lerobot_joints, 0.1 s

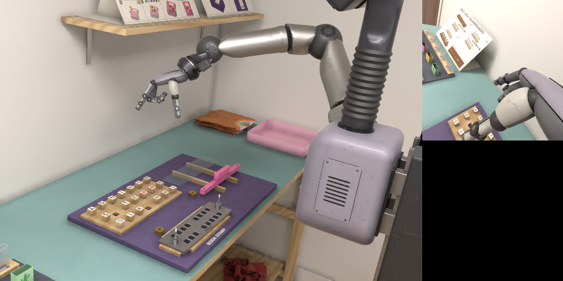R joints 144 38 41 99 -38 -33 10, 533 -43 360, -8 34 -94, 89 44 9, 61, tips 13 -11 103, 13 89 104, 5 36 62, -9 34 55. Torso joints 811. Base. Camera -90 898 726, 41 -84 -36, -87 -48 11
{"j1.pos": 144.3, "j2.pos": 37.8, "j3.pos": 40.7, "j4.pos": 99.0, "j5.pos": -37.8, "j6.pos": -32.8, "j7.pos": 9.9, "grip.pos": 75, "thumb_x.pos": 12.7, "thumb_y.pos": -10.6, "thumb_z.pos": 103.2, "index_x.pos": 13.0, "index_y.pos": 88.8, "index_z.pos": 103.9, "middle_x.pos": 5.5, "middle_y.pos": 36.3, "middle_z.pos": 62.3, "ring_x.pos": -8.6, "ring_y.pos": 33.5, "ring_z.pos": 55.4, "t1.pos": 810.6, "forward.pos": 0.0, "left.pos": 0.0, "turn_left.pos": 0.0}

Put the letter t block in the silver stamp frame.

{"j1.pos": 138.0, "j2.pos": 36.9, "j3.pos": 44.0, "j4.pos": 95.4, "j5.pos": -21.9, "j6.pos": -20.3, "j7.pos": -7.9, "grip.pos": 75, "thumb_x.pos": 12.5, "thumb_y.pos": -10.3, "thumb_z.pos": 103.3, "index_x.pos": 13.7, "index_y.pos": 89.0, "index_z.pos": 104.3, "middle_x.pos": 5.5, "middle_y.pos": 36.3, "middle_z.pos": 62.6, "ring_x.pos": -8.1, "ring_y.pos": 33.3, "ring_z.pos": 55.6, "t1.pos": 810.9, "forward.pos": -0.1, "left.pos": -0.1, "turn_left.pos": 0.0}
